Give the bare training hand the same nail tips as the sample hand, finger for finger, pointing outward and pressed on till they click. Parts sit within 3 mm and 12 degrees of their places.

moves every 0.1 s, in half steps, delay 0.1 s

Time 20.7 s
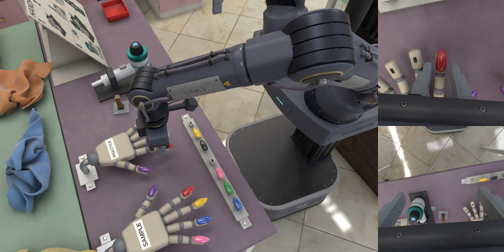C555 R508601412500600500533500406110e549545479 L476667348500600500517500401028e547574337

L504474501500496500500
L506470503500488500500
L513472506500476500500
L522478511500460500500
L528486514500442502500
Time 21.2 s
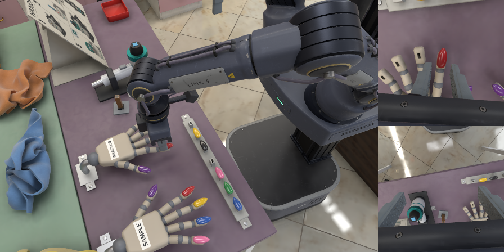C555 R508601412500600500533500406110e549545479 L478661349500600500526500403028e549571338

L535494520500428500500
L539496521500418500500
L541498521500414500500
L543498521500410500500
L543498523500410500500
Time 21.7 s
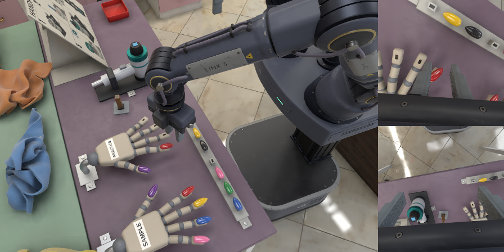C555 R508601412500600500533500406110e549545479 L487659354500600500580500440028e555563343

L541504521500414500500e521478519
L541518521500416500500
L539532519500422500500
L532540516500434500500
L524544513500450500500
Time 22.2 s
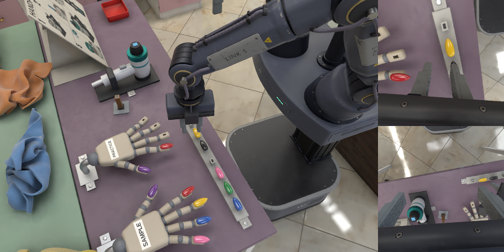C555 R508601412500600500533500406110e549545479 L498664359500600500598500521028e559557351

L515542508500468500500
L509534505500482500500
L506524501
L504514499
hold
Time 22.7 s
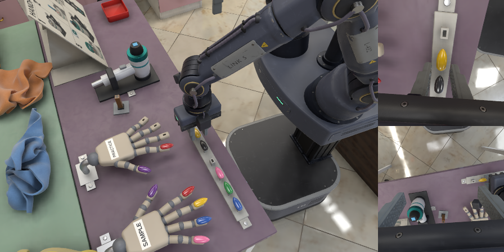C555 R508601412500600500533500406110e549545479 L501673361500600499591500542028e556559354

hold
hold
L500498500500500502472
hold
L502500500500500500500
hold
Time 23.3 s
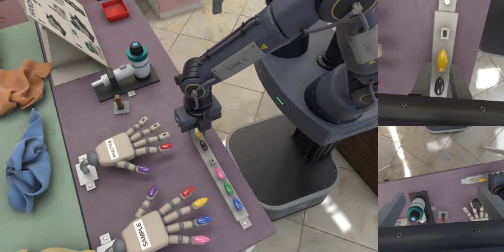C555 R508601412500600500533500406110e549545479 L501674361500600500591501542019e556559354

hold
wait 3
L502488502
L500474502500502500500
L498458498500510500500
L492450497500520500500
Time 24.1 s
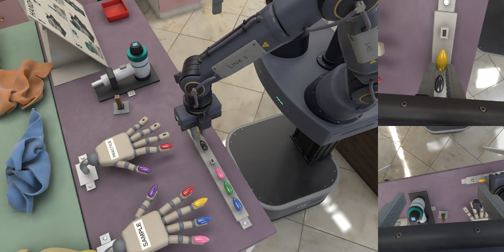C555 R508601412500600500533500406110e549545479 L501670361500600500591500541015e558557353

L483450494500536500500
L475458491500554500500
L466468488500570500500
L460478487500582500500
L458490487500586500500
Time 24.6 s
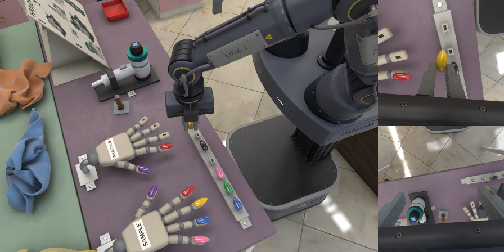C555 R508601412500600500533500406110e549545479 L495660359500600500600500502015e560557350

L458498487500586500500
L458500487500588500500e470536472
L458500487500586500500e470536472
L464504487500578500500
L468506490500566502500
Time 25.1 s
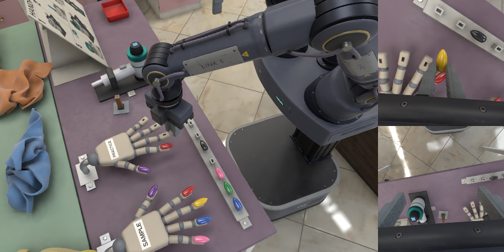C555 R508601412500600500533500406110e549545479 L482659355500600500566500425015e551567342

L479506495498546502500
L488504498498528500500
L496502499500514500500
hold
hold
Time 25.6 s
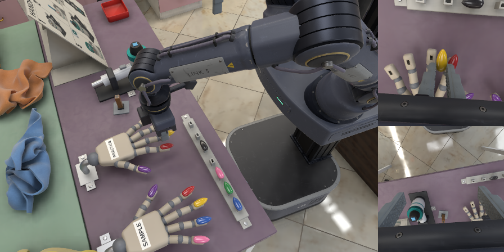C555 R508601412500600500533500406110e549545479 L478660354500600500539500408015e549570340

hold
L498506512
L493512523500502500500
L493514523
L496512517
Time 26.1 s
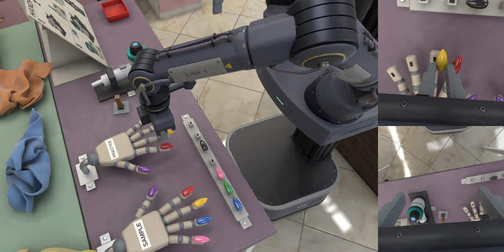C555 R508601412500600500533500406110e549545479 L477662356500600500539500408015e547571341

L499510508
L500506502
L502506500
L502506500
L502506502
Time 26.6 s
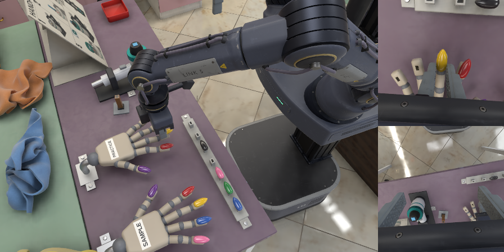C555 R508601412500600500533500406110e549545479 L476665358500600500539500408015e546572342

L502508502
L502508502
L502510502
L502514502
L502516502
L502520502
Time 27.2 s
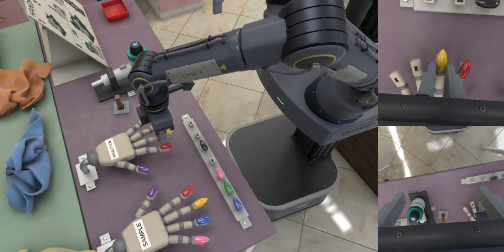C555 R508601412500600500533500406110e549545479 L476665358500600500539500408015e545573342

L502522502
hold
hold
L502506502
L502500502
hold
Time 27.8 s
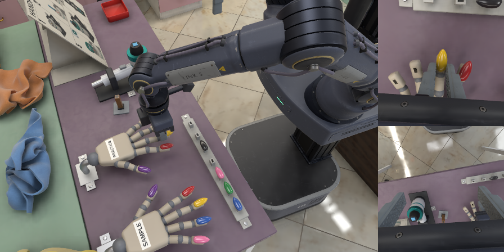C555 R508601412500600500533500406110e549545479 L476666358500600500539500408015e545573342

hold
L502500502500500500513
hold
hold
hold
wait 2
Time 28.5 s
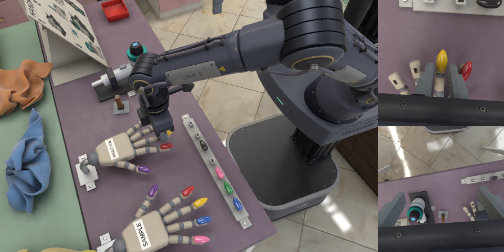C555 R508601412500600500533500406110e549545479 L476667358500600500539500408028e545573342

L502496500
L502486500
L502476500500498500500
L509472493500490500500
L521472479500480500500
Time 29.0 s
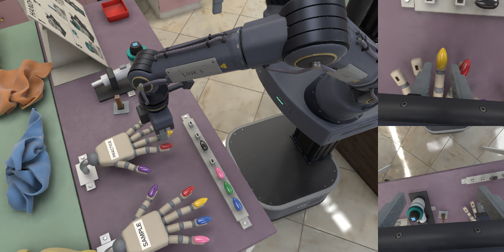C555 R508601412500600500533500406110e549545479 L477663357500600500542500409028e547571342

L543476458500464500500
L563482439500446500500
L579490423500428500500
L588496414500418500500
L593498407500414500500
